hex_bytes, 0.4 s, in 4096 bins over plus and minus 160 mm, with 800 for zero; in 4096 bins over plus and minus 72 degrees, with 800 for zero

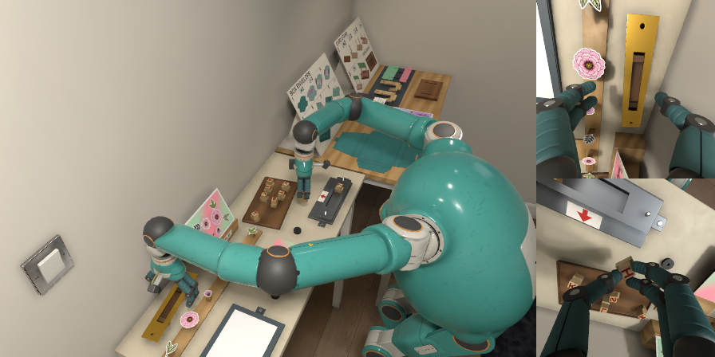R 88 888 1036, -1 100 -1, 1 -1 -100, 7, tips 0 -13 144, 12 15 146, -12 7 144. L -275 900 652, -4 100 1, -95 -4 32, 82, tips 0 50 145, 12 -49 147, -12 -49 147. Base. Camera 976, -2 62 78, 100 3 0

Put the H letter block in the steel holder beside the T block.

C0B5E28057F98114E0FFF800800800800800800800800800800800800800800800596800800800800800800800800800800800800
